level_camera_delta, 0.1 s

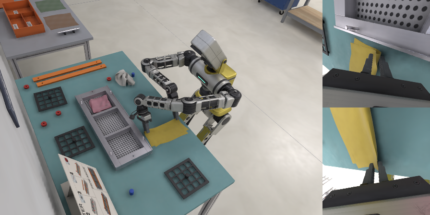R 218 1241 1079, 25 89 -39, -48 47 74, 12. L 27 1243 960, 25 88 -40, -48 47 74, 20. Base. Camera 1267, 7 73 68, 100 -9 0

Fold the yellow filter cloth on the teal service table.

R499500501500500500504 L499500501501500500505
